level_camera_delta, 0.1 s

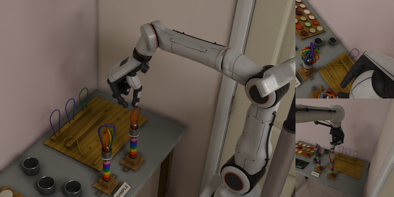R 1 1103 1337, 24 97 -5, -95 25 20, 3, tips 21 49 176, 23 83 179, 9 62 105, -14 57 94, -30 55 84. Base. Camera 1395, 4 63 78, 100 -6 0

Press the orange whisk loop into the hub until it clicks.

R501505499501500503498t501503500i500500500m500500500r500500500l500500501 B500500500
